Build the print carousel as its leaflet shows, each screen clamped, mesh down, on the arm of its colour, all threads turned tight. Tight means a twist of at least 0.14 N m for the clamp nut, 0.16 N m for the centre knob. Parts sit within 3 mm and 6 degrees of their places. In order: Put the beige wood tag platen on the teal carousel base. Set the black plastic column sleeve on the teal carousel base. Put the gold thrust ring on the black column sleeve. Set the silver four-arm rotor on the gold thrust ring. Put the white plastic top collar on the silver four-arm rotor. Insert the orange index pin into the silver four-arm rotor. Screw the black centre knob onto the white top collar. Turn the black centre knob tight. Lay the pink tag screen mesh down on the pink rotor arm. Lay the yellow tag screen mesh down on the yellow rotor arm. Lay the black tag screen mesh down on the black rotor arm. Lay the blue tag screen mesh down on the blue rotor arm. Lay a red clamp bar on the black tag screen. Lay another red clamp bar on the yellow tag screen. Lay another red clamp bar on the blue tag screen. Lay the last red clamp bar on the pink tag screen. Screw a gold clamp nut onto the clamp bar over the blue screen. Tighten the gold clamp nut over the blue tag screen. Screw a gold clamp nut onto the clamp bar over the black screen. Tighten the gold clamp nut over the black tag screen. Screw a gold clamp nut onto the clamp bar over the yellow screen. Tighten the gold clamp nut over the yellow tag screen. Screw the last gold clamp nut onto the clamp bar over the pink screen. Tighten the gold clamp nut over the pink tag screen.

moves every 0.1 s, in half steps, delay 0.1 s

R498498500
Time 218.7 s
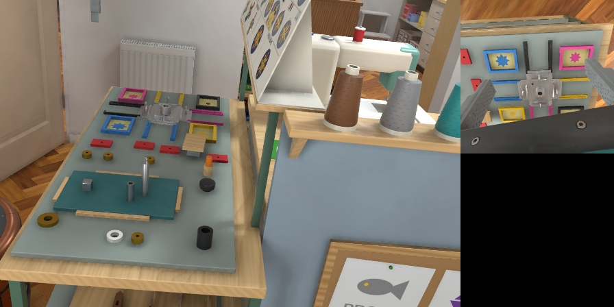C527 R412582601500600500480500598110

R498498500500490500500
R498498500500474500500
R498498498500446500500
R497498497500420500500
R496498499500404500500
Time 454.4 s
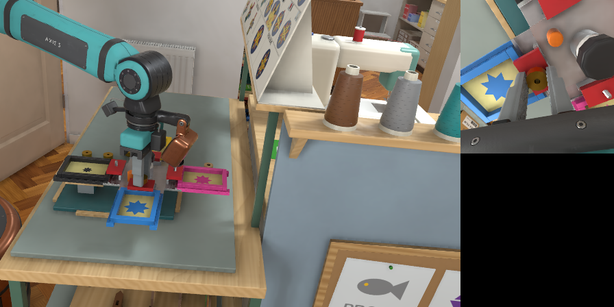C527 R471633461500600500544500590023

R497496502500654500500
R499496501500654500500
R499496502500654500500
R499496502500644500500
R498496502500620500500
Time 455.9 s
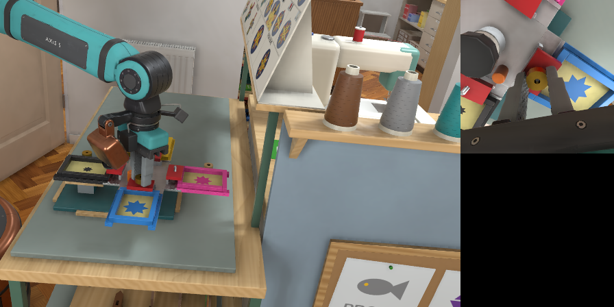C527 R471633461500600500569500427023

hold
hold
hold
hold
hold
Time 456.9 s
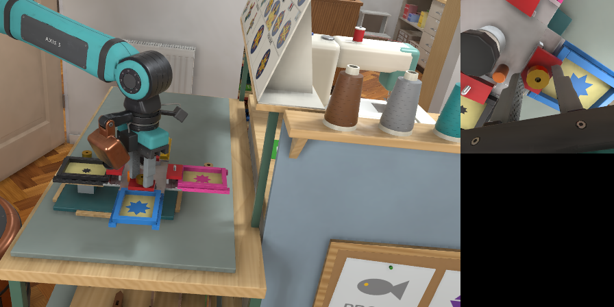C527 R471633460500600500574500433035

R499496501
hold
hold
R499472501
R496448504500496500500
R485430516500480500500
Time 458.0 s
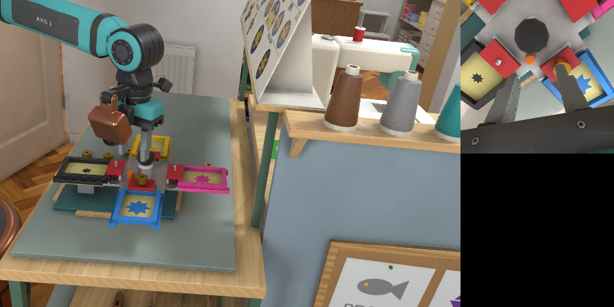C527 R462622472500600500597500477043

R407522617500348500500
R405542616500346500500
R407558617502346500500
R406568616502346501500
R406570616502348501500
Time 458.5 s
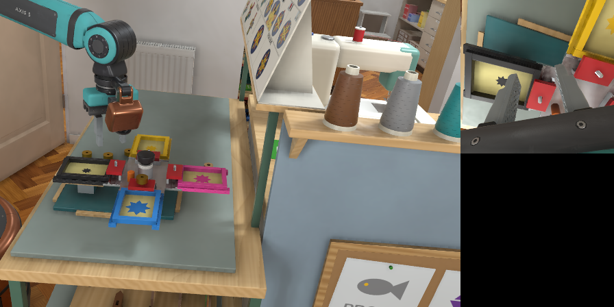C527 R445630493500600499573500569043

R404572616500348500500
R408568613500354500500
R414564603502364499500
R434554580502394500500
R452544556502426500500
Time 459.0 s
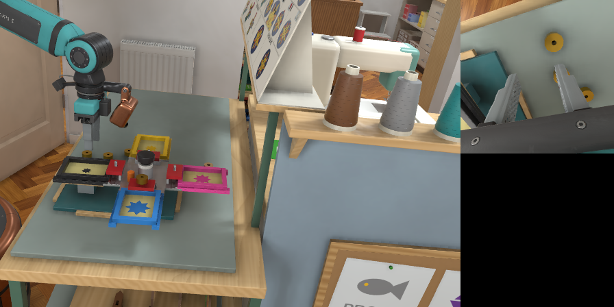C527 R429643513500600499489501599043

R474528531502458500500
hold
hold
hold
R498498501
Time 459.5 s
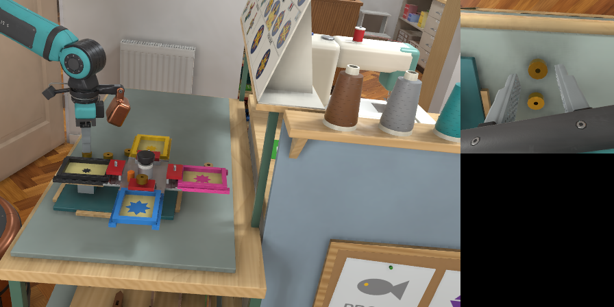C527 R426647517500600500471500596043

hold
R498500501
R499512502
R499528502
R499536502
R499536502
R498524501
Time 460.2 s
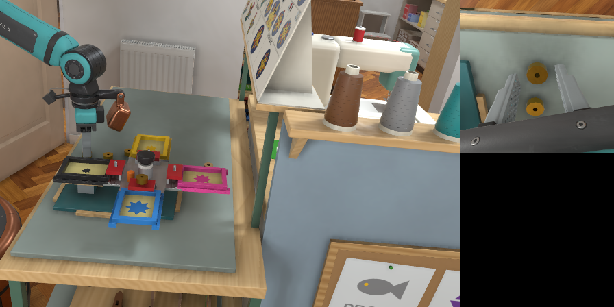C527 R426651518500600500471500596043

R498514499
hold
hold
hold
R498498501500500500460
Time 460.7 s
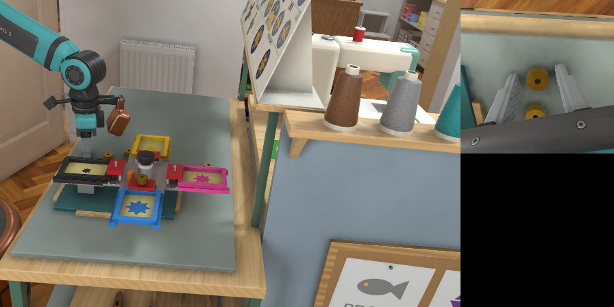C527 R426654517500600500471500596043

R498498501500500500460
R498498501500500500469
hold
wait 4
R504474495500490500500
R511452485500474500500
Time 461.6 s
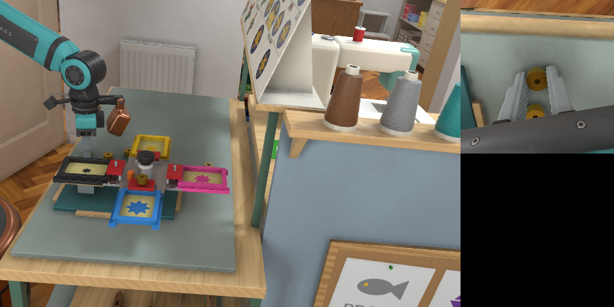C527 R426653517500600500470500595023

R527434460500438500500
R541430436500404500500
R552432418500378500500
R560432410500364500500
R561432405500360500500
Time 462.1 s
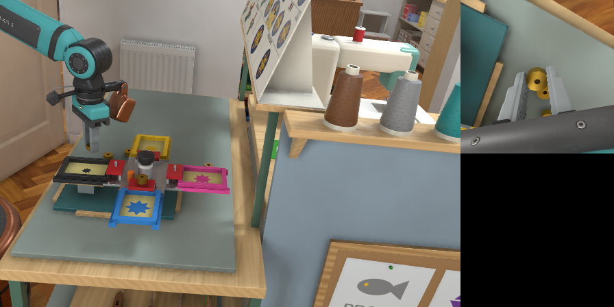C527 R434641506500600500423500564023

R561432405499356498500
R563436403499356498500
R562442403497354499500
R562450407498356500500
R559462409498362500500
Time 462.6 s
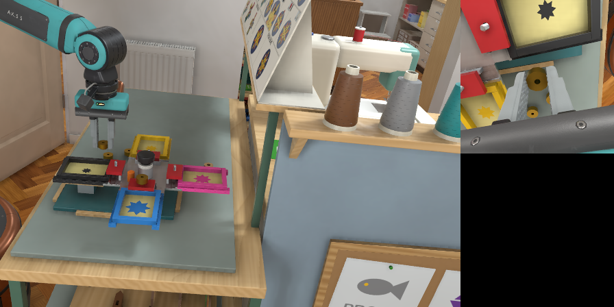C527 R446630488500600500403500476023

R553476420500376500500
R539496439500406500500
R527510460498438499500
R512512481497466500500
R503506492
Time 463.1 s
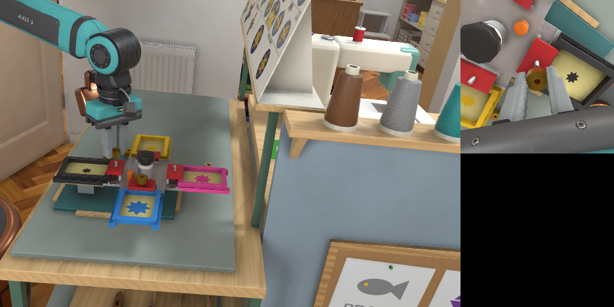C527 R454629477500600500434500425023

hold
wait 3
R500498500
R503500500
R503504500
R501506502
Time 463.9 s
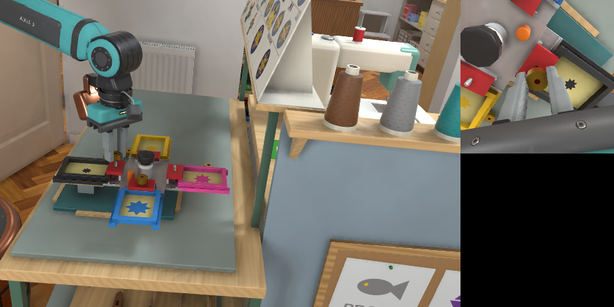C527 R454630476500600500436500423023

R498508501
R498508501
R498508501
R498510501
hold
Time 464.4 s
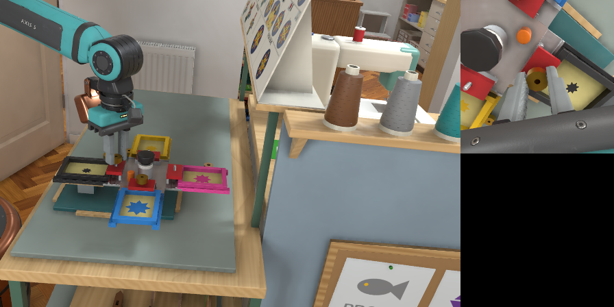C527 R454632476500600500436500423023

hold
hold
R498500501502546499500
R498500501502592499500
R498500501502632499500
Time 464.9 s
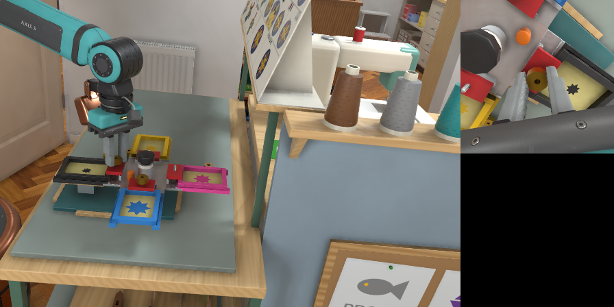C527 R454632476500600499430500429023

R499500502500648500500
R499500502500654500500
R499500502500656500500
R500500502500658498500
R500500502500658498500
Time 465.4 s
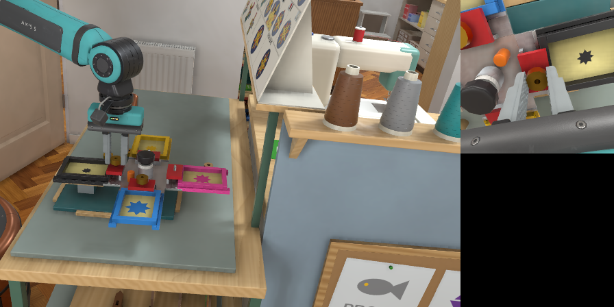C527 R454632476499600500401499516023

R499500502499658498500
R499500503499658498500
R500500503499658498500
R499500502498658499500
R499500502498658499500
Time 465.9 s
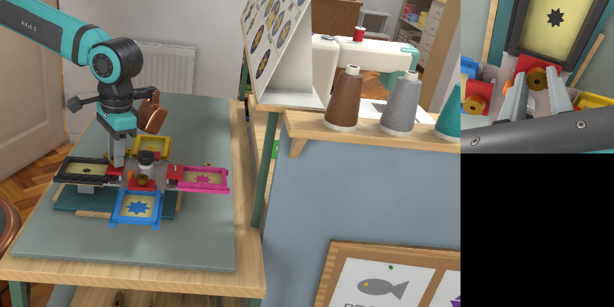C527 R454632476500600500462500592023

R499500502499658498500
R500500502498658500500
R500500502498658500500
R501500502500658500500
R500500500499658498500
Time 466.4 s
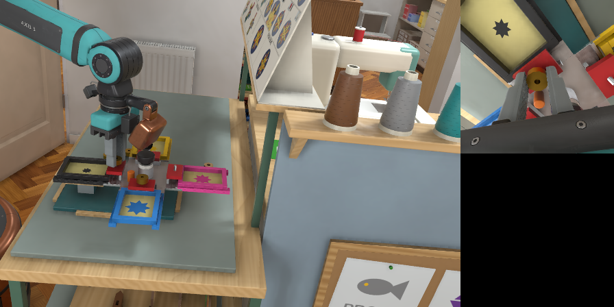C527 R454632476500600500559500581023

R499500501499658499500
R499500502497658500500
R499500502499658502500
R500500502500658502500
R498500502500658500500
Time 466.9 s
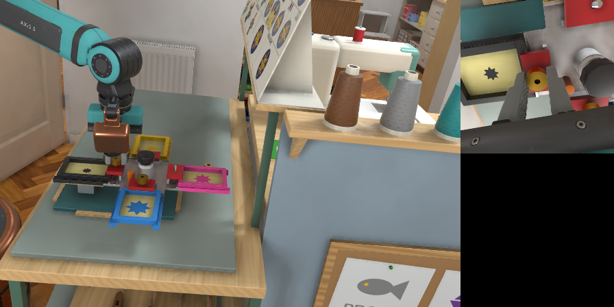C527 R454632476500600500600500492023

R498500502500658500500
R499500503500658500500
R498500501501658502500
R499500501501602501500
R499500502501514503500
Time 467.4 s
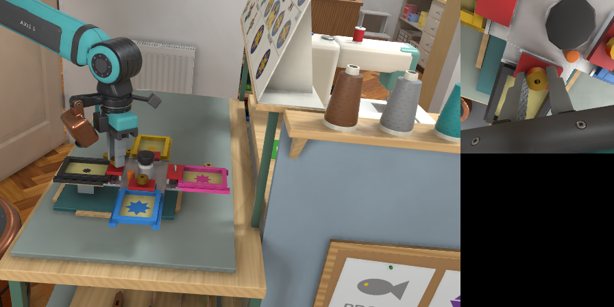C527 R454633476501600500546499411023

R498500504499428502513
R497500503499376502500
R498500504500352500500
R496498502500346500500
R496496501500344500500
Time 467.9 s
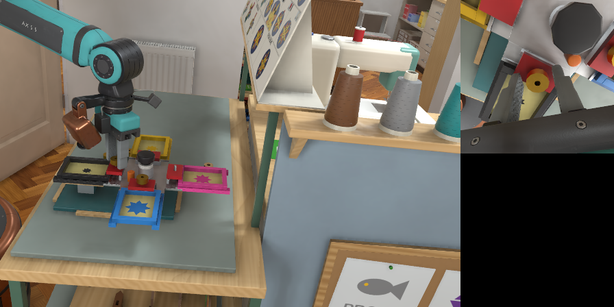C527 R454633477500600500581500442036

R497498502500344500500
R498496501500344500500
R498498500500344500500
R498496502500344500500
R498496501501342498500
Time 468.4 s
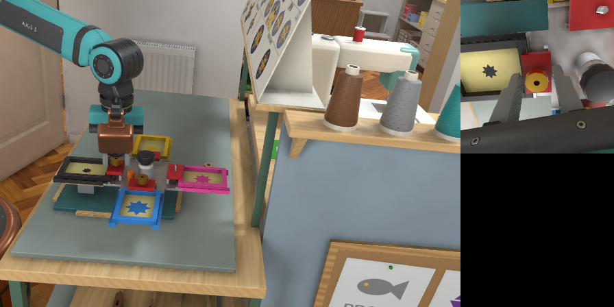C527 R454633476500600500592500539036

R496496503501342498500
R497498500501344498500
R498498501500344500500
R498498501500344500500
R499496502500344500500
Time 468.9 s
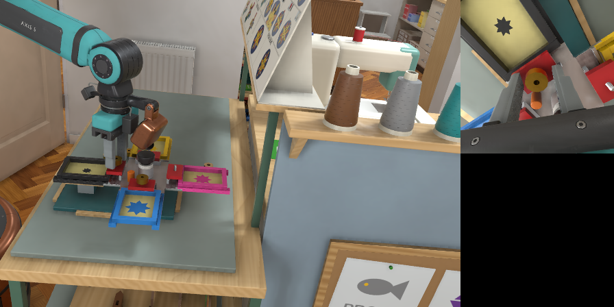C527 R454633476500600500515500599036

R498496502500344500500
R498496502500344500500
R497498501500342500500
R497498501500342500500
R497498500500344500500
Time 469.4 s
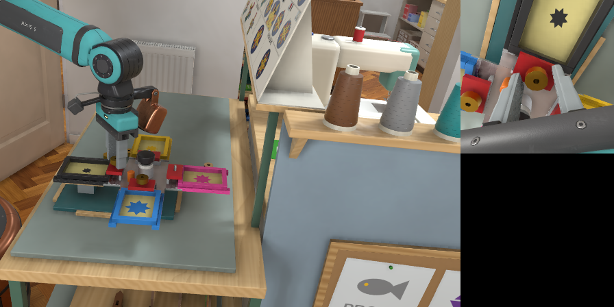C527 R454633477500600500424500565036

R498496501500344500500
R498496501500344500500
R498496502500344500500
R498496502500344502500
R498498502500356502500
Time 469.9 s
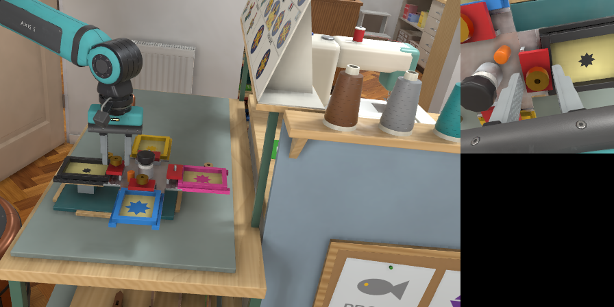C527 R454633476501600500405501469036

R497498501499398502500
R496498502500442500500
R497496503500476500500
hold
hold
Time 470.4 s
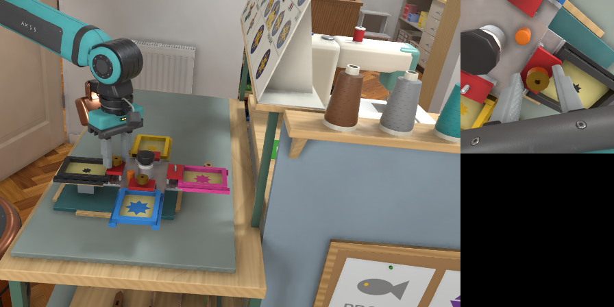C527 R454633477500600500435500424036

R498498501
hold
R498498501500514500464
R498498501500554500500
R498496501500598500500
R499498501500632500500
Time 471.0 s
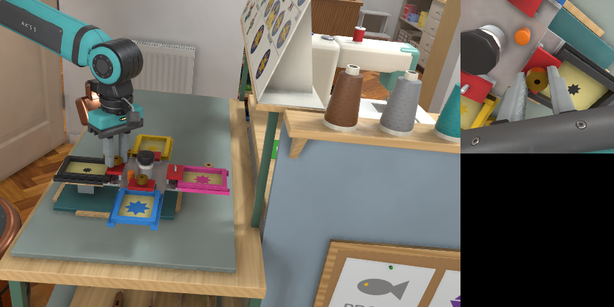C527 R454633477500600500427500432025

R499498502500648500500
R497498501498654499500
R497498501498656499500
R498498502500658498500
R498498502500658498500
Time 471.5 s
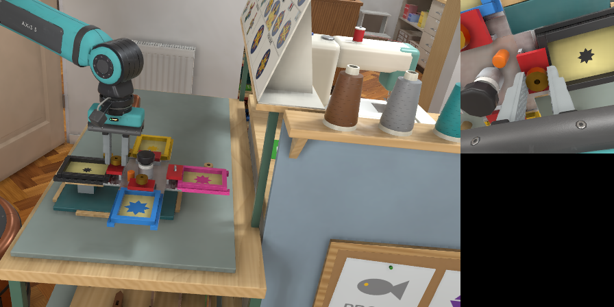C527 R454633477500600500402500520025

R497498503500658500500
R497498502500656500500
R497498503500656500500
R496498502500656500500
R497496501500656500500
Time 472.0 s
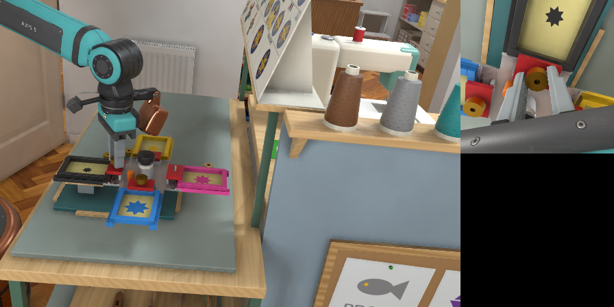C527 R454633477500600500466500594025

R498496501500656500500
R498496502500656500500
R496498503498658500500
R497498503498658501500
R497498502498658501500
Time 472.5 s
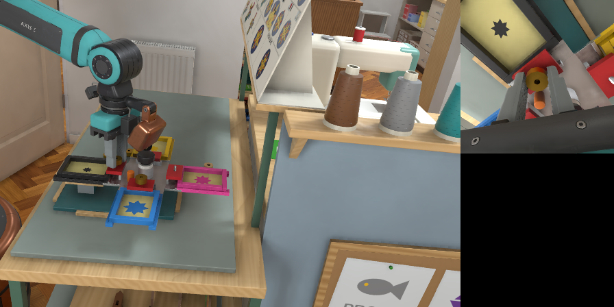C527 R454633477500600500563500578025

R499498501500656500500
R497498501500656500500
R497498501500656500500
R498498502500656502500
R498498502500656502500
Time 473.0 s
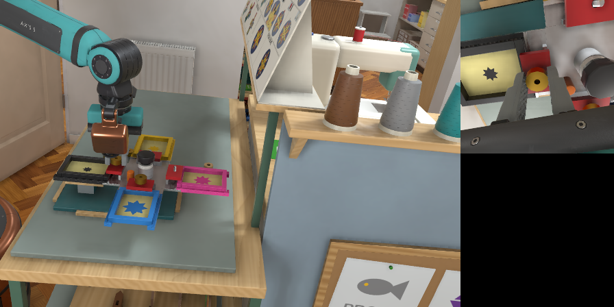C527 R454633477501600500599499487025

R499498502500656502500
R498498501500658500500
R498498501500652500500
R499498501500584500500
R499498502500494500512
